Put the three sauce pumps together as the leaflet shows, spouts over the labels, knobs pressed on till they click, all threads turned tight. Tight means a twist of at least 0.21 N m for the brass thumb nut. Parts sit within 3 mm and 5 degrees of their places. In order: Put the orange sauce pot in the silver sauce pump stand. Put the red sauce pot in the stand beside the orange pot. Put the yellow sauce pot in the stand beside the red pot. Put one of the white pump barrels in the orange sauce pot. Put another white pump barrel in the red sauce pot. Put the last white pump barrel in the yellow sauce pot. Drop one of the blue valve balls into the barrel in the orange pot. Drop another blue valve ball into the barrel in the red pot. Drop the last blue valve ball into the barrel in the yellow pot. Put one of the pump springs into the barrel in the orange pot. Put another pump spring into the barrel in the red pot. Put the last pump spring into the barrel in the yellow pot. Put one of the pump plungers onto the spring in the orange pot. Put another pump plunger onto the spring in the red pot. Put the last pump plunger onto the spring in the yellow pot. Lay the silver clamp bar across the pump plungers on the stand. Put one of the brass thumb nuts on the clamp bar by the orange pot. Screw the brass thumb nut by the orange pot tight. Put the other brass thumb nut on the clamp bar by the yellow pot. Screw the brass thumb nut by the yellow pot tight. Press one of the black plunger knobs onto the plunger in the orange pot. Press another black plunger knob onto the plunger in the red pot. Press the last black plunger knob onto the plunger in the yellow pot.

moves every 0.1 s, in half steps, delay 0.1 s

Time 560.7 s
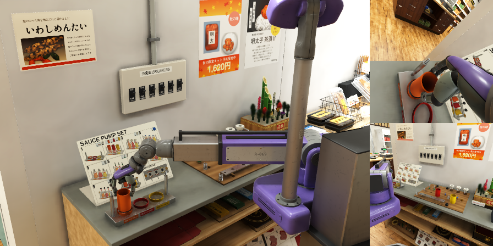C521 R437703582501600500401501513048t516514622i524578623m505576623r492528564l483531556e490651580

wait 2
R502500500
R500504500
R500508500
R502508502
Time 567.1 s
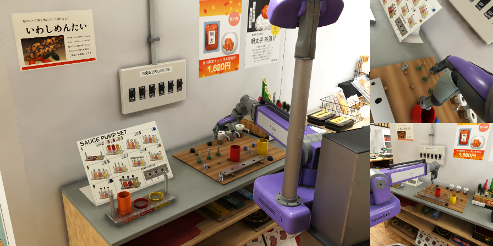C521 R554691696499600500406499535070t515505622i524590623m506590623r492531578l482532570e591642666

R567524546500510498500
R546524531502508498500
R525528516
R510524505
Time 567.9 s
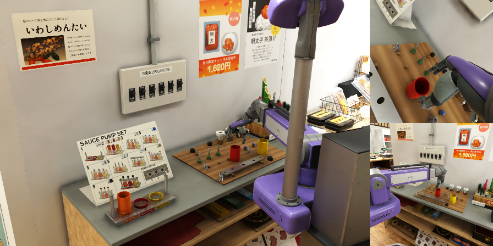C521 R569699706500600500410500543070t515505622i524590623m506590623r492531578l482532570e602649674

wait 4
R500512498
R500528496
R502540496
R502542498
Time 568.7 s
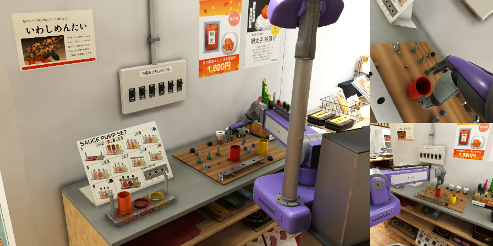C521 R569701706500600500410500543070t515505622i524590623m506590623r492531578l482532570e601651673

R502538498
R502528498
R502516498
hold
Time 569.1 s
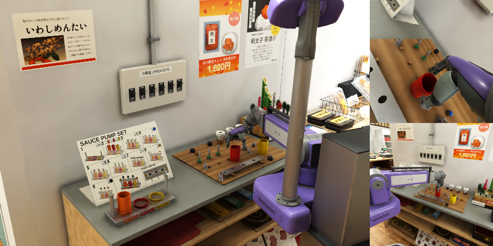C521 R569709706500600500410500543070t515505622i524590623m506590623r492531578l482532570e601657673

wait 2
Rt500503500i500497500m500496500
Rt500504500i500496500m500495500
Rt500504500i500495500m500495500
Rt500503500i500494500m500495500
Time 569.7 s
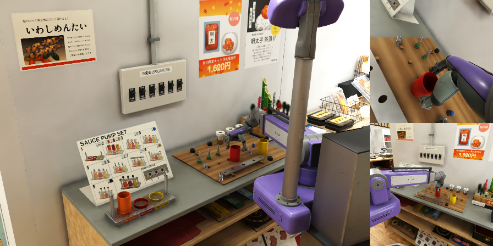C521 R569710706500600500410500543065t515507622i524588623m506587623r492531578l482532570e602658673

Rt500503500i500493500m500495500
Ri500493500m500495500
Rt500503500i500494500m500495500
Rt500503500i500494500m500495500
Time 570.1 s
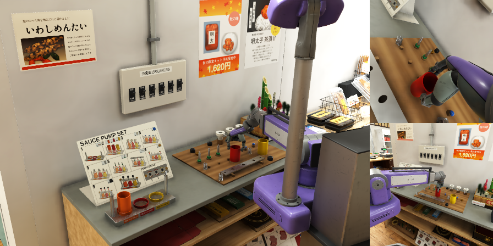C521 R569710706500600500410500543055t515511622i524580623m506581623r492531578l482532570e602658673

Rt500504500i500499500m500495500
Rt500504500i499498500m500498500
Rt501515498i499493500m500493499r500499497l501500498
Rt501525495i499487499m500488497r500499496l501499496
Rt502527493i499485498m500486496l502499496
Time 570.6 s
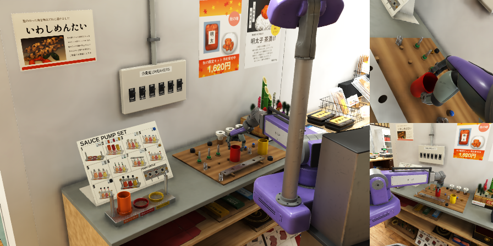C521 R569710706500600500410500543049t515513622i524578623m506578623r492531577l482532569e602657673

Rt502529492i498483497m499483495r500499496l501499496
Rr500499496l501499496
Rt502528493r500499496l501499496
Rm500484496r500499496l501500496
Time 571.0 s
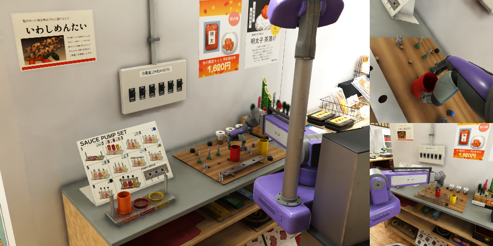C521 R569710706500600500410500543048t515514622i524577623m506578623r492530573l483530563e602657673

R500496500r500499496l501500497
R498482498
R494464494500498500500r500499496l500500498
R477450483500496500500
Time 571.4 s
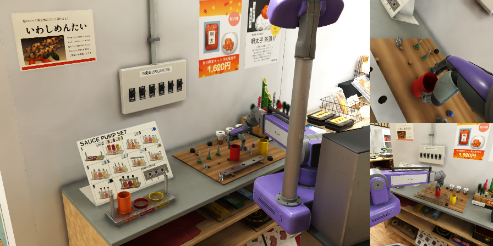C521 R569708706500600500410500543048t515514622i524577623m506577623r492529569l484530560e601657673

R458446471500494500500t501529492r500500496l500501498
R434440458500492500500
R423436447500490500500
R413436441500488502500r500500497
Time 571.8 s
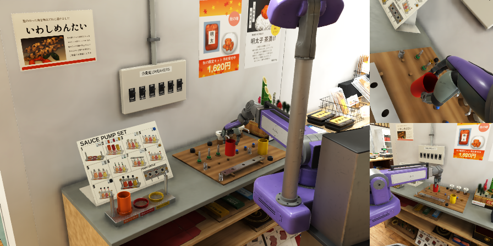C521 R559697700501600500408501539048t515514622i524577623m506578623r492528566l483531557e595648669

R411440439500488502500
R408448436500488502500
R408456434500488502500
R404468432498490502500
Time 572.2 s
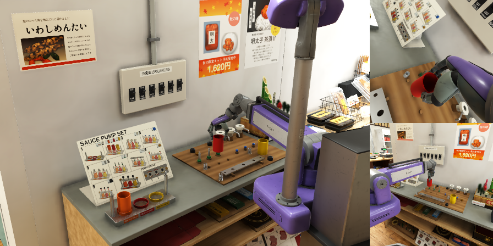C521 R542686688501600500405501531048t515514622i524576623m506578623r492528565l483531557e582639661

R404478430498490502500
R404490426500490502500
R406498422500492502500
R407502418500494502500
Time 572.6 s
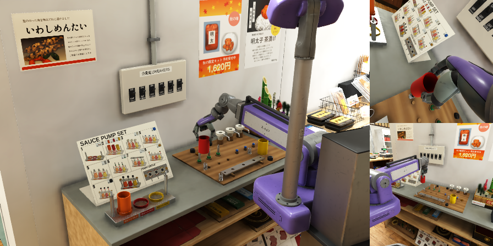C521 R522683673501600500403501525048t515514622i524576623m506578623r492528565l483531557e567635652

R409500418498494502500
R409498416498494502500
R411494419500494502500
R411490417
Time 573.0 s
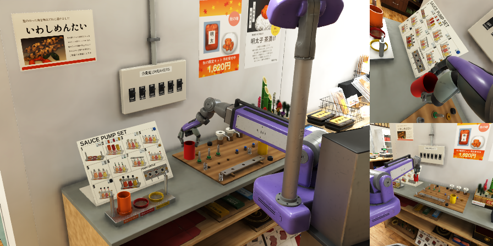C521 R504683657501600500402501521048t515514622i524576623m506578623r492528565l483531557e552636640

R411488419500496502500
R411486419498496502500
R411486417498496502500
R415492413
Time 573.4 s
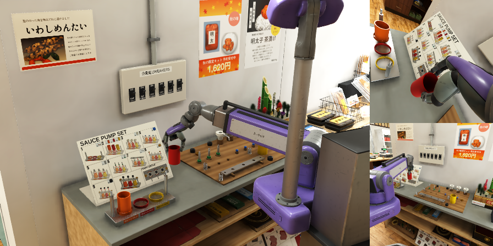C521 R488681643501600500402501519048t515514622i524576623m506578623r492528565l483531557e537634628

R419500409500496502500
R423512405
R432522404500496502500
R438534402
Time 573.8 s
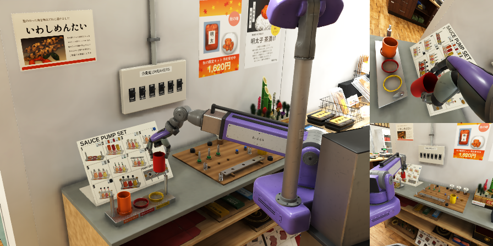C521 R471681625501600500401501517048t515514622i524576623m506578623r492528565l483531557e522634615

R442540402498496500500
R446546405
R451550411498496502500
R462548426
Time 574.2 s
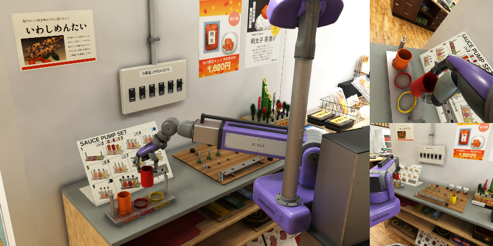C521 R459689606501600500401501515048t515514622i524576623m506578623r492528565l483531557e511640600

R473544444500498502500
R486542469
R495538488
R502524500
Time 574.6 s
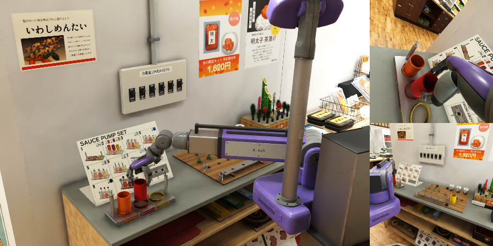C521 R452700594500600500401500513048t515514622i524576623m506578623r492528565l483531557e506648591

hold
hold
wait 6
R502500502
R504504500
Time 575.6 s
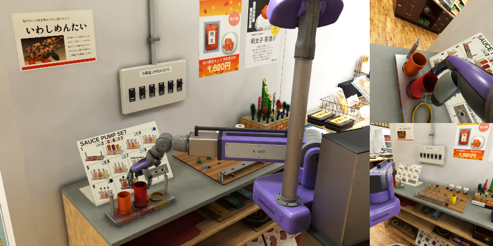C521 R453702594500600500401500513048t515514622i524576623m506578623r492528565l483531557e506651591

R504506500
R502508500
R502508500
R502508500
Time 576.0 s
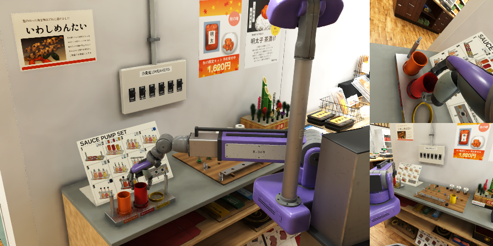C521 R453703594500600500401500513048t515514622i524576623m506578623r492528565l483531557e506652591

R502508500
R502508500
R502508500
R502508500
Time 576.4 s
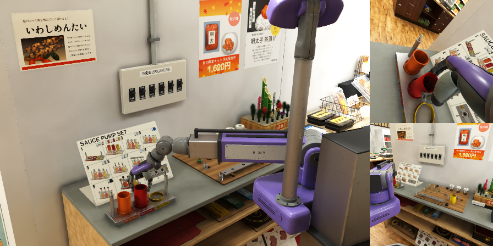C521 R453705594500600500401500513048t515514622i524576623m506578623r492528565l483531557e506654591

R502506502
R502498500
hold
Rt503529492i499484498r500501498
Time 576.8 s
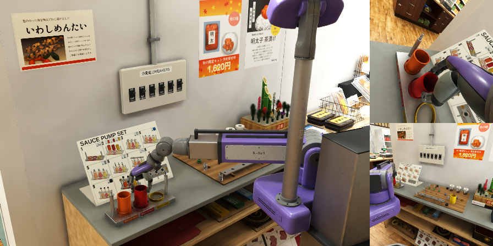C521 R453706594500600500401500513048t515514622i524577623m506578623r492528565l483531557e506654590

R502498502
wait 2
Rt502527493
R502500502t501514497i499492499m500492498r500500499
Rt499500500i500501500m500501500r500500501l501500500
Rt500499500r499500500l501500500
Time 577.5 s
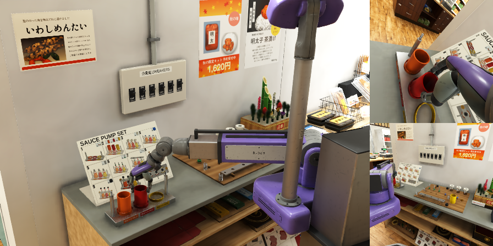C521 R453706594500600500401500513048t516514622i525577623m506578623r493529564l483531557e506654591

R502498500r500500499l499500500
R502494500t500499500i500501500m500501500r500500499l499500500
R502486500t500499500
R502470500t500495500i500506500m500505500r500500501l501500502
R502458500t499493499i499509500m500508500r500500503l500500508
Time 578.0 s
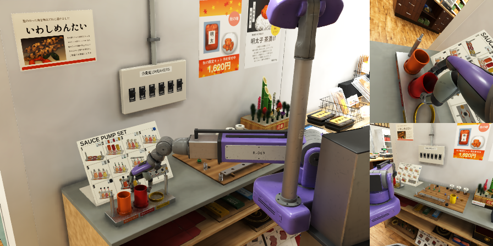C521 R453705594500600500401500513053t516512623i525579623m506580623r492529565l483531556e506654591

R502466500i499509500m500508500r499501509l500500506
Rt499498500l499501509
Rl500500504
Rt500501500r500501503l500501502
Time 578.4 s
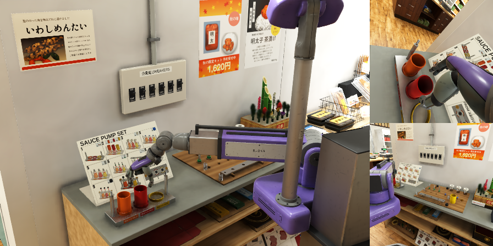C521 R453699594500600500401500513068t515505622i524589623m506589623r492529572l482531563e506649591

Rr500501503l500501502
R504486504t501499500m500501500r500501503
R509466511500502500500r500501503l500501505
R522448527500506500500t500499500
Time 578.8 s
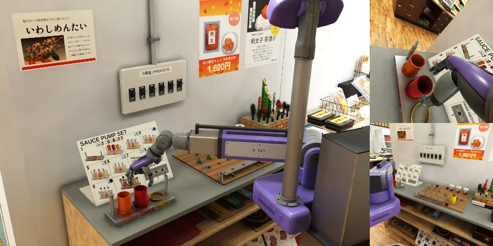C521 R453698595500600500401500513068t515506622i524589623m506589623r492531576l482532567e506649591

R539440548500510500500
R556442567500512500500
R566446578500514500500
R571456584500516498500
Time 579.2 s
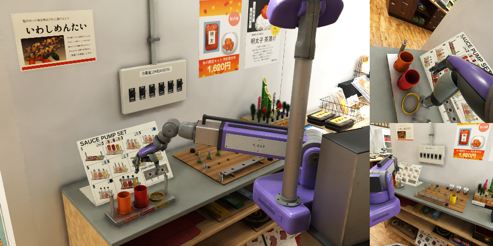C521 R459688603500600500402500519069t515505622i524590623m506590623r492531578l482532570e512640596

R571462588500518498500
R573468592500518500500
R571472592500516500500
R571476594502516498500
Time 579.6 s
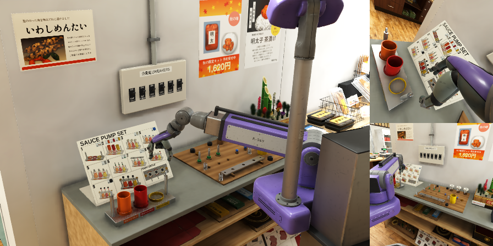C521 R473681620500600499405500530069t515505622i524590623m506590623r492531578l482532570e525634607

R571480594502516498500
R570484596502518498500
R570486596500516500500
R570488596500516500500
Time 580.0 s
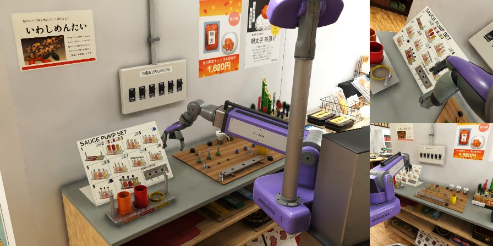C521 R487677638500600499409500540069t515505622i524590623m506590623r492531578l482532570e536631619

R574492597502518500500
R575494595502518498500
R577494593502518498500
R579494593500518498500
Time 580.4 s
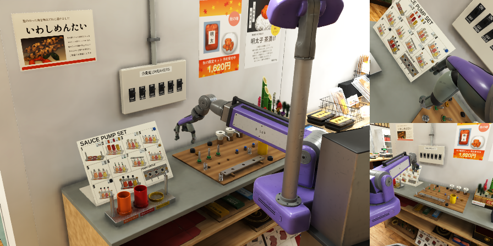C521 R502675659499600499414500552069t515505622i524590623m506590623r492531578l482532570e547630631

R583496589502518498500
R585496587502520498500
R585494581502520500500
R589494579500520500500
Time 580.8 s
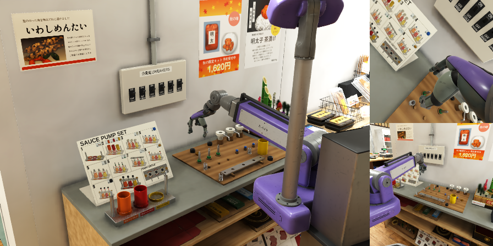C521 R518674677500600499422500562069t515505622i524590623m506590623r492531578l482532570e558629643

R594496578500520500500
R596496574502522498500
R598496570502524498500
R600498566502526498500
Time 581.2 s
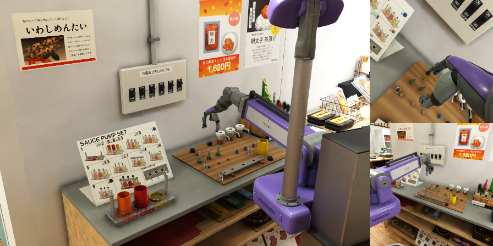C521 R536674692499600499431500573069t515505622i524590623m506590623r492531578l482532570e570629653

R602500564500526498500
R605504560500526498500
R605506556502526498500
R607510554502528498500
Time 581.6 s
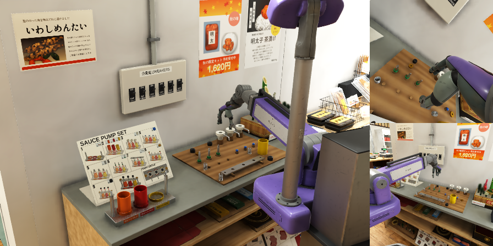C521 R556674704500600499445501583069t515505622i524590623m506590623r492531578l482532570e583629660

R605512552502528498500
R607516552500528498500
R607520548500528500500
R607524546500528500500
